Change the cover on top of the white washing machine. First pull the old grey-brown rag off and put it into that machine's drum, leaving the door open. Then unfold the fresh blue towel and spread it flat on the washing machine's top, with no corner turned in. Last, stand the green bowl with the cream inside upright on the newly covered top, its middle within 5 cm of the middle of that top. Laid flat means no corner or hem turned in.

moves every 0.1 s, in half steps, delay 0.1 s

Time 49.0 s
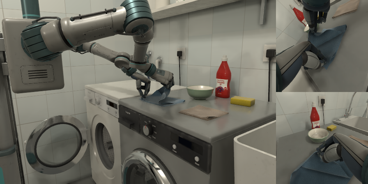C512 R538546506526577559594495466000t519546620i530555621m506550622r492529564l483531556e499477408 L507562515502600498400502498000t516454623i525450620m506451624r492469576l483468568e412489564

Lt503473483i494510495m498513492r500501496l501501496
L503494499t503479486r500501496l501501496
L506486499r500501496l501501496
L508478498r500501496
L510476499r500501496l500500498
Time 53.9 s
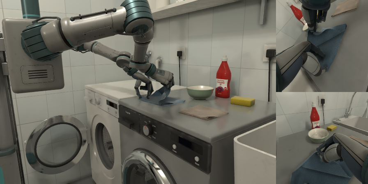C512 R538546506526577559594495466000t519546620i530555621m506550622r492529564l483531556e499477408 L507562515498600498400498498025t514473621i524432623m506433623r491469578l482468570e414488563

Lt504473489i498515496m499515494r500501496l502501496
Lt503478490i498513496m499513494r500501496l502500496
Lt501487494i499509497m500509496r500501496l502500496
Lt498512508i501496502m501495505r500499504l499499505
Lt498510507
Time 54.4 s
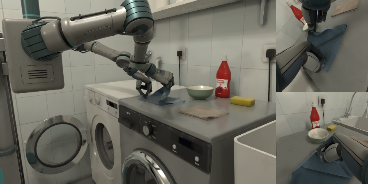C512 R538547506526577559594495466000t519546620i530555621m506550622r492529564l483531556e499477408 L507562515498600498400498498000t517451615i522443621m505448618r492470573l484469564e414488563

Lt498507506i501497501m501497504
Lt499499502i501501500m500502501
Li500503499m500505500
Lt500495500m500505500
Lt500495500i500503499m500505500
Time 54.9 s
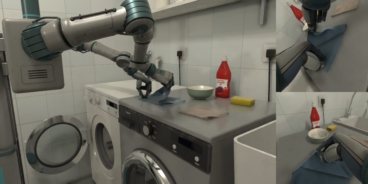C512 R538547506526577559594495466000t519546620i530555621m506550622r492529564l483531556e499477408 L507562515498600498400498498000t515458622i524441622m506446623r491469579l482468570e414488563

Li500498501m500505500
Lt500495499m500506499
hold
Li500502500
Li500504499
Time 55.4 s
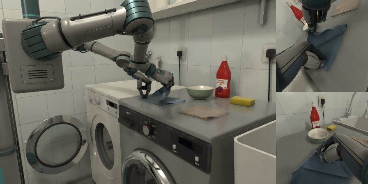C512 R538546506526577559594495466000t519546620i530555621m506550622r492529564l483531556e499477408 L507562515498600498400498498000t516456623i524440622m507448625r491469579l482468570e414488563

Li500504499
Li500504499
hold
Lt499498498i500503499
Lt499498499i500504499
Li500504499
Lt500498499
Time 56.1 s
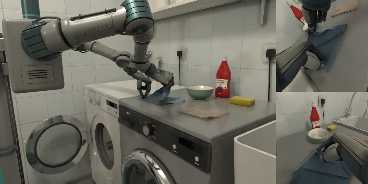C512 R538547506526577559594495466000t519546620i530555621m506550622r492529564l483531556e499477408 L507562515498600498400498498000t515458623i524447621m507449624r491469579l482468570e414488563

Lt500491496i499502499m499506497r500500499
Lt502480490i497507497m498512494r500501496l501500498
Lt504470484i496512495m497517491l501501496
Lt504469482i496513494m497518489r500501496l502501496
Lm498516490r500501496l502501496
Lt504471483i498514494r500501496l501500496
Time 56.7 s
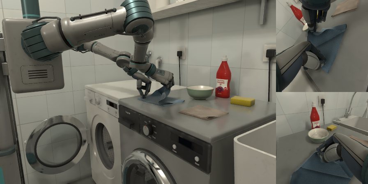C512 R538547506526577559594495466000t519546620i530555621m506550622r492529564l483531556e499477408 L507562515498600498400498498000t515455622i522448620m506453623r492469575l483469566e414488563

Lr500501496l501501496
Lr500501496l501501496
Lr500501496l501500496
Lr500501496
Lr500501496
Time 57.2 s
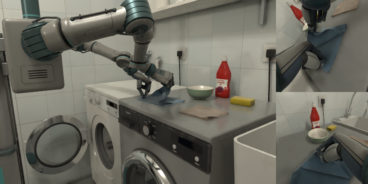C512 R538546506526577559594495466000t519546620i530555621m506550622r492529564l483531556e499477408 L507562515498600498400498498000t516454622i524449620m506454622r492471569l484470559e414488563

Lr500500496l500500498
Lr500500496
hold
Lr500500497
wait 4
L494496498502500494500t503474485i497512495m498512492l500500501
L489490498502500489500t501488492i499503498m500501497r500500503l500500505
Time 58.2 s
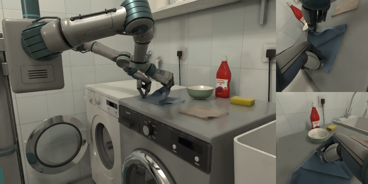C512 R538547506526577559594495466000t519546620i530555621m506550622r492529564l483531556e499477408 L507562515498600498400498498000t516454622i524449620m506454622r492472565l484469556e414488563

L491492499500500493500t499508499i500491502m501488501r499499506l500499511
L497496498t498519501i498487503m501480502r499497512l499498510
Li499486502m501483501l499499507
Li499490501m499488500l500500502
L500504500r500499502l500499505
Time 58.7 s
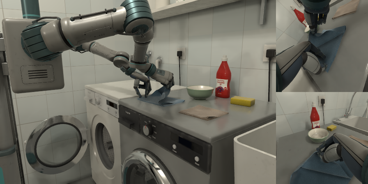C512 R538547506526577559594495466000t519546620i530555621m506550622r492529564l483531556e499477408 L506561514503600498400503498019t515470622i524436623m507436623r491469577l482468567e412488564

L499506502m499498500l500499504
L499508502
L500508500
Le499512502
hold
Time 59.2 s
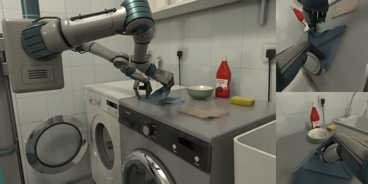C512 R538546506526577559594495466000t519546620i530555621m506550622r492529564l483531556e499477408 L506562514503600498400503498025t514473622i524433623m506432623r491468578l482468570e412488564

hold
Lt501500500
Lt501494500i500508499m500505500
L502502501i500509499
L504502500m500505500
L507502500t500495500i500505499m500505500
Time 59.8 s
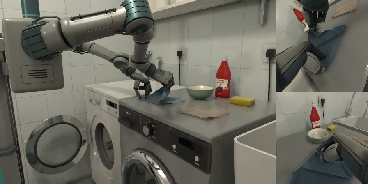C512 R538546506526577559594495466000t519546620i530555621m506550622r492529564l483531556e499477408 L506562514503600498400503498014t515468622i524440622m506437623r491468578l482468570e412489564

L507502500t500496500i500505499m500505500
L506502499t500496500m500505500
L504502500t500496500i500504499m500505500
L506502502t500495500i500504499m500505500
L506502502t500495500i500504499m500505500
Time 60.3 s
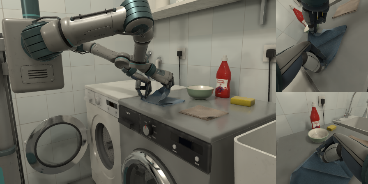C512 R538546506526577559594495466000t519546620i530555621m506550622r492529564l483531556e499477408 L507562514503600498400502498002t515462622i524446621m506444623r491468578l482468570e413489563

L504502500t500495500i500504499m500505500
L503502499t500494500i500504499m500506500
Lt500497499m500506499
L502502501t501487495i498506498m499507496r500501498l500500499
Lt503475488i496510496m498514493r500501496l501501497
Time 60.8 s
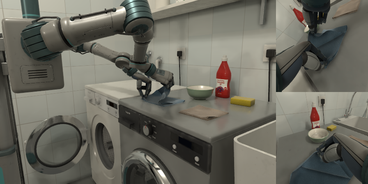C512 R538546506526577559594495466000t519546620i530555621m506550622r492529564l483531556e499477408 L508562514503600498400503498000t515461623i524450620m506448625r491468578l482468570e413489563

Lt504466481i495514493m498518489l501501496
Lt505467482r500501496l502501496
Lm496517490r500501496l502500496
L500502500r500501496l501500496
Lm498517490r500501496l501501496
Lr500501496l500501496
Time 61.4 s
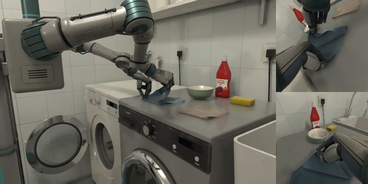C512 R538546506526577559594495466000t519546620i530555621m506550622r492529564l483531556e499477408 L508562514503600498400503498000t514459623i522453618m506448624r492470573l484469563e413489563

Lr500501496l500500496
Lr500501496
L500496500r500501496
L500488500r500500496l500500499
L500482500r500500496
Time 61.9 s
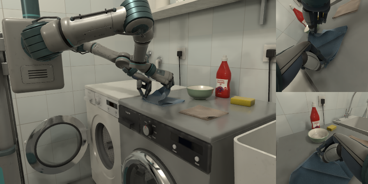C512 R538546506526577559594495466000t519546620i530555621m506550622r492529564l483531556e499477408 L508562514503600498400503498000t515459623i522453618m507448624r492471567l483469558e413489563

L500482500
L500488500r500500497
hold
hold
L497506501
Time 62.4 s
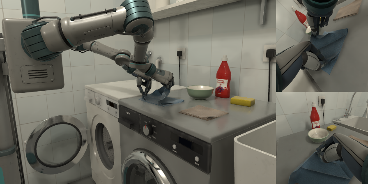C512 R538546506526577559594495466000t519546620i530555621m506550622r492529564l483531556e499477408 L508558514503600498400503498000t515459623i522453618m507448624r492472564l483469557e413487563

L496512500t504474486i498508496m498513492r500500501l501500502
L493512500t502490494i501496501m499500497r500499506l501501505
L493510500t500506499i502486504m500491499l500499511
L493508500t500511500i502485504m500489500r499498511l499498512
Lt500513501m499489500
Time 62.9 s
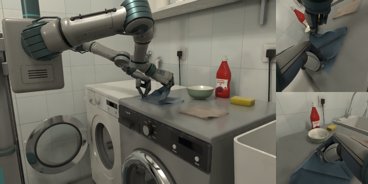C512 R538546506526577559594495466000t519546620i530555621m506550622r492529564l483531556e499477408 L507560515503600498400503498000t515458621i523448620m507445623r492471570l483470561e412488564

Lt500508501m499494500r499498504
L498500499t500502500m499498500r500499502l500499502
hold
Lm500501500
hold
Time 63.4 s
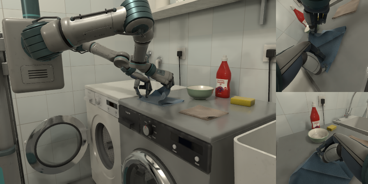C512 R538547506526577559594495466000t519546620i530555621m506550622r492529564l483531556e499477408 L506561514503600498400503498018t515469622i524436623m506436623r492469578l482468570e412488564

hold
L502502501t500495500i500506499m500505500
L502504501
Lt500495500i500506499m500505500
Lt500496500i500505499m500505500
Lt500496500i500504499m500505500
Lt500496500i500504499m500505500
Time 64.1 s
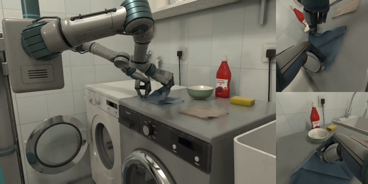C512 R538547506526577559594495466000t519546620i530555621m506550622r492529564l483531556e499477408 L506561515503600498400503498005t515463622i524444622m506443623r492469578l482468570e412489564

Lt499496500i500504499m500505500
Lt499495500i500504499m500505500
Lt500495500i500504499m500506500
Lt500494500i500504499
Lt500493499m500506499
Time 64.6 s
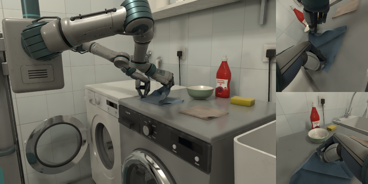C512 R538547506526577559594495466000t519546620i530555621m506550622r492529564l483531556e499477408 L506561514503600498400503498000t515460623i524449620m506448625r492469578l482468570e412489564

Lt501492497i499502499m500507497r500500499
Lt502480491i497507497m498513493r500501496l501501498
Lt504470483i496512494m497519489l501501496
Lt504467481i495513493m498520488r500501496l502501496
Li497514493m501517490r500501496l502500496
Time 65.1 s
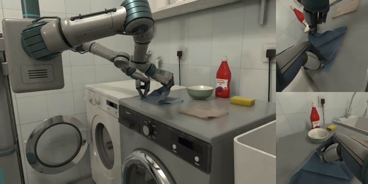C512 R538547506526577559594495466000t519546620i530555621m506550622r492529564l483531556e499477408 L506561514503600498400503498000t515456622i521450619m504450624r492469575l482468567e412489564

Li497515493m499518489r500501496l502500496
Li495513494r500501496l501501496
Lr500501496l501501496
L500496500r500501496l500501496
L500490500r500501496
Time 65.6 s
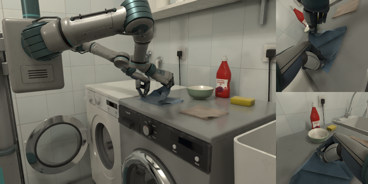C512 R538547506526577559594495466000t519546620i530555621m506550622r492529564l483531556e499477408 L506561514503600498400503498000t517456622i524452619m506450624r492471570l484470561e412489564

L500484500r500501496l500500498
L500478500r500500496l500499498
L500478500
L500484500r500500497
L500492500r500500497
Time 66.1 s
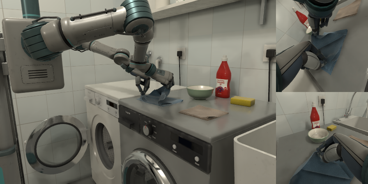C512 R538546506526577559594495466000t519546620i530555621m506550622r492529564l483531556e499477408 L506557514503600498400503498000t517456622i524452619m506450624r492471566l483469557e411486564

hold
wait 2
R498494499503502499500 L500492504499498497500
R498488496507506497500 L497484512502496494500
R497478491513510494500 L491472521503492492500
R494470487520512491500 L489462528503490488500
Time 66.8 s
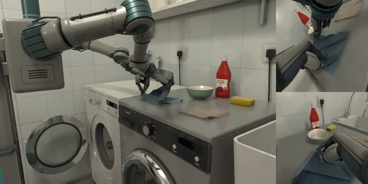C512 R538545506527575560593495464000t519546620i530555621m506550622r492529564l483531556e499477408 L506554516505600499400505497000t517456622i524452619m506450624r492472564l483469557e410485564

R494462484526514489500 L486450536503486485500e457494515
R495458482529518488500 L485444542504484483500e452494515
R493456481531518489500 L485440545505482482500e451492513
R492456483533518490500 L485442545506484483500e452494512
R495454485532518495500 L484442547505484484500
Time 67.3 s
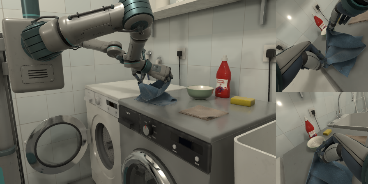C512 R536534502543556571587497450000t519546620i530555621m506550622r492529564l483531556e498475403 L503541526519598504403519484000t517456622i524452619m506450624r492472564l483469557e398483568

R495454490531518501500 L485442552504484483500
R493452496528516508500e499500483 L487442556504484483500
R494450498528514516500 L485444560504486486500
R494450498527512520500 L487444561504486486500
R494450501529512521500 L487444561503486485500
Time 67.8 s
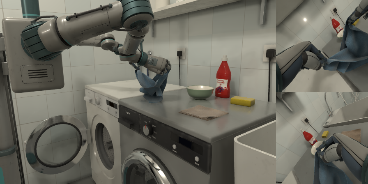C512 R535521500552537577577517439000t519546620i530555621m506550622r492529564l483531556e498474399 L499524541533594511411535471000t517456622i524452619m506450624r492472564l483469557e384482570

R493450503529510521500m498487492 L489444562503486485500
R494448501529512521500 L488444563505486484500
R493448503529512521500 L488442563505486484500
R494450506527510520500 L487444565504484486500
R492454516527508520500 L488448571504484486500
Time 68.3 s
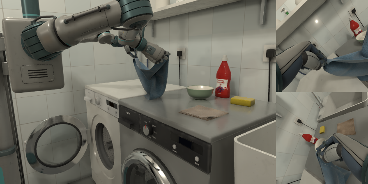C512 R533506500555526580564548440000t519546620i530555621m506550622r492529564l483531556e497473395 L496509558544588519421548461000t517456622i524452619m506451624r492472564l483469557e373483570

R492458531528508523500 L491452577504486486500m498517490
R492462549528506523500 L488456588503486485500
R492466564528502523500 L489462595504486483500
R491470573527500525500 L490464601505486484500
R491470577527500525500e506516561 L490466601504486486500
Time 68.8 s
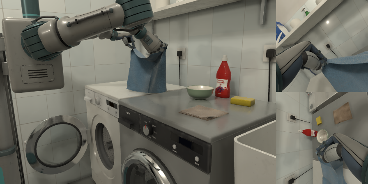C512 R531494510555517582547575453000t519546620i530555621m506550622r492529564l483531556e498474400 L493496581552580529435559453000t517456622i524452619m506451624r492472564l483469557e366485569

R491472577527502525500e504520560 L491466599503486485500
R492474576527500525500 L490466601503486485500
R491474577528498523500 L489470602504486486500
R489478579529498521500 L490474601504486486500
R490486582530496520500 L493482600505488484500
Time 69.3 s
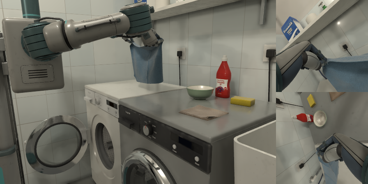C512 R528486531552508585527593475000t519547620i530556621m506550622r492529564l483531556e498478417 L490486609558572538449569448000t517456623i524452619m506451623r492472564l483469557e364486569

R492496583529492518500 L495492597504488486500e518506505
R490504586530488517500 L496500598504486486500
R490508589532486516500 L498506599503486485500
R490510589533486515500 L498506599503486485500
R490510586532488513500 L497506596504488486500
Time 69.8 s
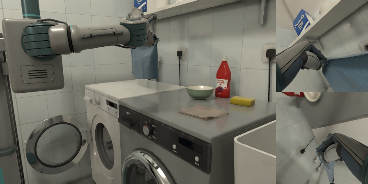C512 R525484555545493589509600503000t519547620i530556621m506550622r492529564l483531556e496488432 L488484636561563548465576445000t517456623i524452619m506452623r492472564l483469557e370486570

R491508577528488511500 L497504586503488488500
R492508568527490510500 L497504574502490489500
R496506547519492507500 L498502551503492492500
R495504530511494505500 L498502532503494495500
R497500512 L500500514
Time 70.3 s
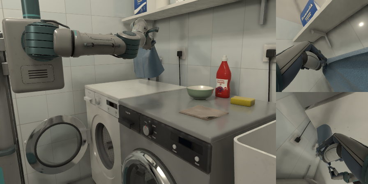C512 R523486574538476589496596527000t519547620i530556621m506550622r492529564l483531556e489497446 L487485658562556555478580444000t517456623i524452619m506452623r492472564l483469557e380487571

hold
R501498498501500498500
hold
R500500500
hold
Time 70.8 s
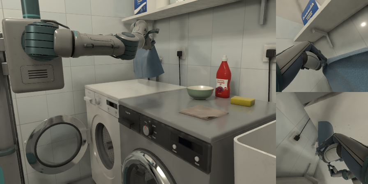C512 R523486576537474589495595530000t519547620i530556621m506550622r492529564l483531556e488497447 L487485660562554556480581444000t517456623i524452619m506452623r492472564l483469557e381487571

hold
hold
hold
hold
hold
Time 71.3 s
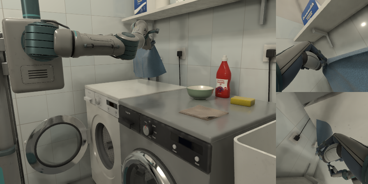C512 R523486576537474589496595530000t519547620i530556621m506550622r492529564l483531556e488497447 L487485660562554556480581444000t517456623i524452619m506452623r492472564l483469557e381487571

hold
hold
hold
hold
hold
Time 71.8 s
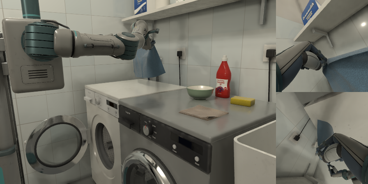C512 R523486576537474589496595530000t519547620i530556621m506550622r492529564l483531556e488497447 L487485660562554556480581444000t517456623i524452619m506452623r492472564l483469557e381487571

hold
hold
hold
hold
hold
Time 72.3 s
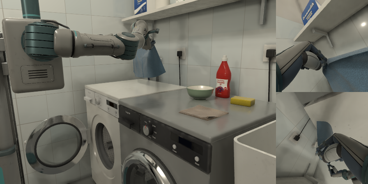C512 R523486576537474589496595530000t519547620i530556621m506550622r492529564l483531556e488497447 L487485660562554556480581444000t517456623i524452619m506452623r492472564l483469557e381487571

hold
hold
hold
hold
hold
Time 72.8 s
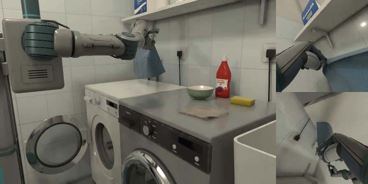C512 R523486576537474589496595530000t519547620i530556621m506550622r492529564l483531556e488497447 L487485660562554556480581444000t517456623i524452619m506452623r492472564l483469557e381487571

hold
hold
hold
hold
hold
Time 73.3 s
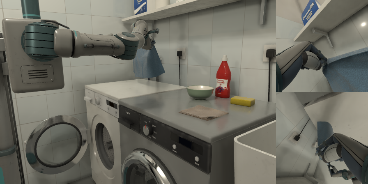C512 R523486576537474589496595530000t519547620i530556621m506550622r492529564l483531556e488497447 L487485660562554556480581444000t517456623i524452619m506452623r492472564l483469557e381487571

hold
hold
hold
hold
R506504502 L505504503
R514508504502500501500 L513508506501500498500
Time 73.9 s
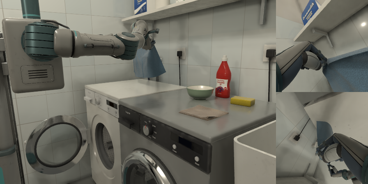C512 R523486576537474589496595530000t519547620i530556621m506550622r492529564l483531556e488497447 L488485660562554556480581444000t517456623i524452619m506452623r492472564l483469557e381487571

R525514509504500500500 L524512511
R535520513 L534518517501498498500
R541524514504498500500 L543524518502498497500
R542528515504498500500 L543530518
R533534512503500499500 L531534515501498498500
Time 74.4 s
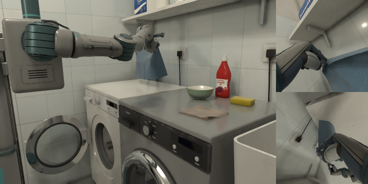C512 R531491579536471589495594533000t519547620i530556621m506550622r492529564l483531556e485498451 L496490664563553557482582445000t517456623i524452619m506452623r492472564l483469557e392489570

R520538506 L518536509
R501542498497502501500 L499542502499500502500
R485546493493502500500 L484546495498502503500e480524506
R474550488492502502500 L472550492498502503500
R469552485490502501500e514532475 L467554488497502505500
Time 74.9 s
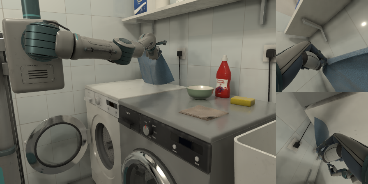C512 R533502580537474589495595530000t519547620i530556621m506550622r492529564l483531556e483502453 L497502665562554557480581445000t517456623i525452619m506452623r492472564l483469557e397495569

R463556483490502501500e512534474 L464556486495504504500
R460558481489502502500e511532476 L459558486495504504500
R458558480487502501500 L458558485494504506500
R459556483487502501500 L458558485494504506500
R457554482487502501500 L456558483494504506500
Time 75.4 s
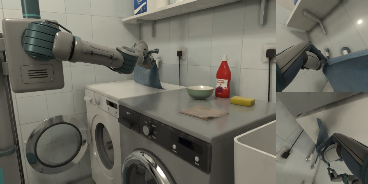C512 R522518575539483591495598520000t519547620i530556621m506550622r492529564l483531556e486511446 L487517660562559552475578442000t517456623i525452619m506452623r492472564l483469557e383499571

R455552481487502501500 L453556484496504507500
R449546479487502501500 L450552482496506507500
R448542478487502501500 L446548480494506506500
R446538477486502503500 L442544479494504506500
R444536476486502503500 L442542479494504506500
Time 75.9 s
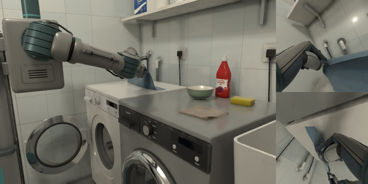C512 R509531570541495591494599509000t519547620i530556621m506550622r492529564l483531556e488515441 L474531655561564547468573440000t517456623i525452619m506452623r492472564l483469557e370500570

R443534475487502501500e500512493 L440542478494504506500
R443534475487502501500 L440544478494504506500
R441536476486502503500 L440544478494504506500
R444534476487502501500 L443542478494506506500
R448532478487502501500 L446538480496506507500
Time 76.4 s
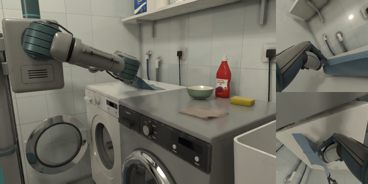C512 R493542563543507590492600496000t519547620i530556621m506549622r492529564l483531556e488517440 L458543648559570541463569438000t517456623i525452619m506452623r492472564l483469557e356497567

R451528480487502501500 L450536482496504507500
R454524482489502502500 L453534484494502506500
R460522484492502502500 L459530486495502504500
R465520484493502500500 L463526488496502502500
R467518485493502500500 L465526487496502502500
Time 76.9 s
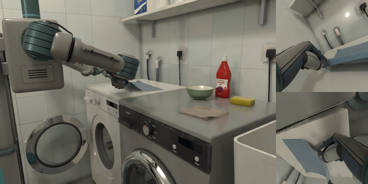C512 R481549558544515588491599487000t519547620i530556621m506549622r492529564l483531556e487517441 L446552643557574536457564436000t517456623i525452619m506452623r492472564l483469557e348494564

R470514488493502500500 L469522489498502503500
R474514488494500501500 L472520492498502503500
R481508493496500502500 L480514494
R489506495 L489510495499502502500
R495502497497500501500 L494506498
